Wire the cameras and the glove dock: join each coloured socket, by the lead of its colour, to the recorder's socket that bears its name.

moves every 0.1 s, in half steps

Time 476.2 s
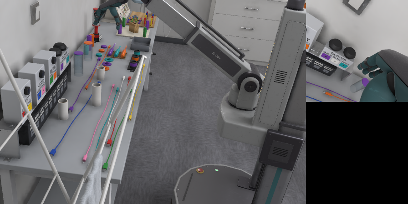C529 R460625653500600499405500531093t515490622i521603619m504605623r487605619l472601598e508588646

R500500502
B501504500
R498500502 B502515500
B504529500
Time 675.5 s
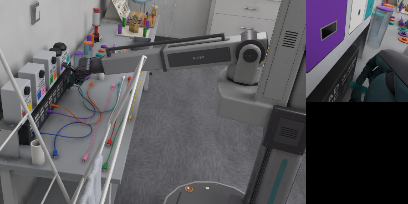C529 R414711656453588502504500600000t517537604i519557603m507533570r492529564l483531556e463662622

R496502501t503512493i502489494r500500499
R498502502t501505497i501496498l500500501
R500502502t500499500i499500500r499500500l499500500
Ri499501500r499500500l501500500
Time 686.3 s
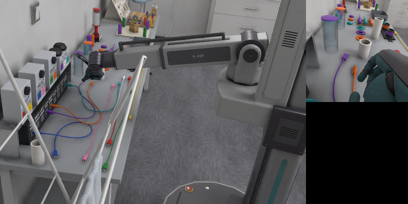C529 R438698657454586520541500591007t517529604i518566605m506536587r491531579l482532570e476651616

R536494508500538498500
R536496506500538498500
R538496508500538500500
R536496508500538500500
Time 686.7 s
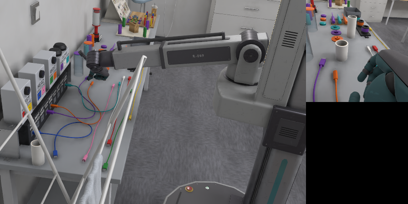C529 R446697659461586532564500577007t517529604i518566605m506536587r491531579l482532570e474650614

R536496508500538498500
R536496508500538498500
R536496508500538500500
R536494510500538500500
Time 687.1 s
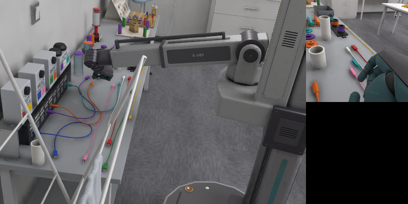C529 R454696660471586542583500556007t517529604i518566605m506536587r491531579l482532570e472649616

R536494510500536498500
R534496509500536498500
R534496509500538500500
R534498510500538500500
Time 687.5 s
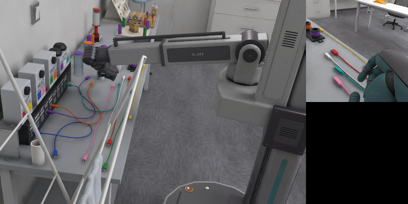C529 R463695662484586548595500532007t517529604i518566605m506536587r491531579l482532570e470648620

R536512518500536500500
R535532525500534498500
R523556531498522498500
R512572533498510500500
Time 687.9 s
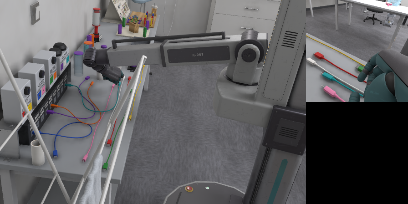C529 R469704667494587549599500512007t517529604i518566605m506536587r491531579l482532570e468654628

R505568528
R502552522
R500528512
R501510504
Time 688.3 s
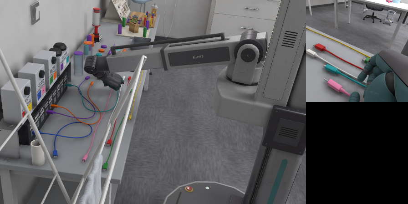C529 R470713671494587550599500511007t517529604i518566605m506536587r491531579l482532570e468663633

hold
hold
R497506519500502500500
R496512535t500503499i500497499m500500499r500500498l500499500
R495516543500502498500t500501500i500499500m500501500r500500499l500500501
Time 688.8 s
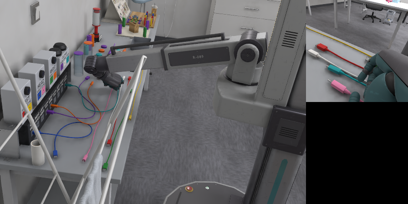C529 R469714674495587550599500511006t517530604i518566605m506536587r491531578l482532570e467665636

R495516543500502498500m500501500
R495518531500502500500m500500501
R499518516
R501518508
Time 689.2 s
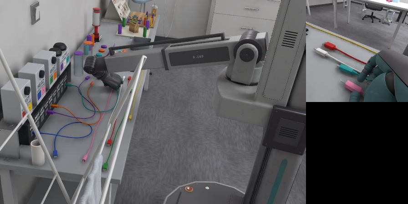C529 R468717681496587550600500509006t517530604i518565605m506537587r491532578l482532570e466668642

R501518506
R501512504
Rm500500499
hold
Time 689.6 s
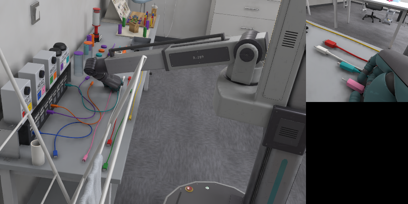C529 R469720682496587550600500509005t517530604i518565605m506536587r491532578l482532570e466670643

hold
Rt500503500i500497500
Rt500505500i500496499
Ri500495499
Ri501495499
Ri501496499
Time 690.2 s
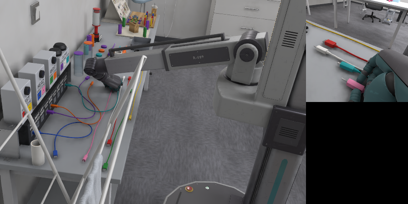C529 R469720682496587549600500509000t518535604i519561604m506536586r491532578l482532570e466670643

Rt500499500i500499500
Rt501505498i501494497m500499498r500499498l501500499
Rt501512494i502488493m500498496r500499496l501499496
Rt502516491i504484489m500498496l502499496
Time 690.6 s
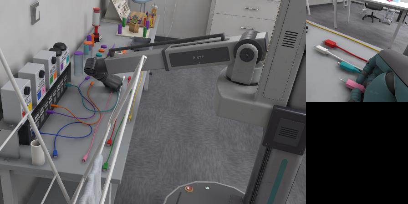C529 R469720682496587549600500509000t518536603i519558603m506535585r491531577l482532569e466670643

Rt502516490i503485489m500498496r500499496l502499496
Rt502516490i503485490m500498496r500499496l502500496
Rt502517490m500499496r500499496l501499496
Rm500499496r500499496l501499496
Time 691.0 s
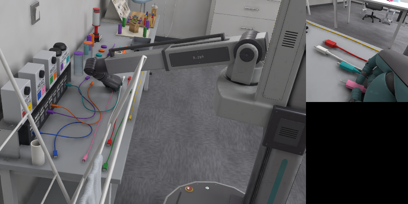C529 R469720682496587549600500509000t517537604i520556603m507533580r491530573l484531563e466670643

Rm500499496r500499496l500499496
Ri503485489m500499496r500499496
Rm500499496r500499496l500500498
R498500502m500499496r500499496l500501498
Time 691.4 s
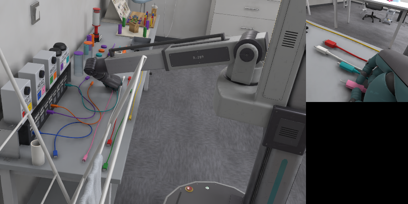C529 R469720682496587550600500509000t517537604i519557603m507532575r492529569l483530559e466670643

R498490500
R500482500t502515490i503486490m500500497r500500496l500501499
R500476500t502511494i502490494r500500496l500501499
R500480502t502508496i502492496m500501498
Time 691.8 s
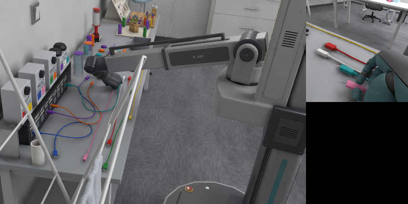C529 R469717682496587550600500509000t517537604i519557603m507532571r492529566l483531557e466667642

Rm500501498r500500497
Ri501492495
R498500500
hold
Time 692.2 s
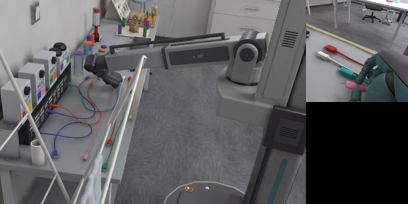C529 R469715682496587550600500509000t517537605i520557604m507532569r492529564l483531556e466666643

hold
hold
R500510502
R500518502
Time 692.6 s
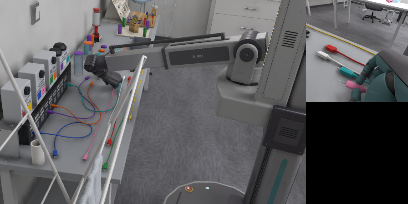C529 R469716682496587550600500509000t517537605i519557603m507532569r492529564l483531556e466667643

R500524500
R500522500
R500514500
hold
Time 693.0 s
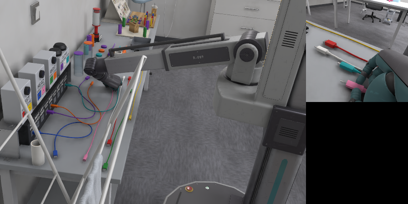C529 R469720682496587550600500509000t517537604i519557603m507532569r492529564l483531556e466670643

Rt501510494i502491495
Rt501512493i502489494
Rt501510494i501491495
Rt500503498i499497498r500500499
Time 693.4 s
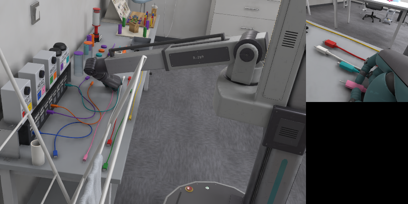C529 R469720681496587550600500509000t517537604i520557603m507532569r492529564l483531556e466670642

Rt500499500i499500500r500500501
Ri500501500r499500500
Rt500498500r500500499
Ri500501500r500500499
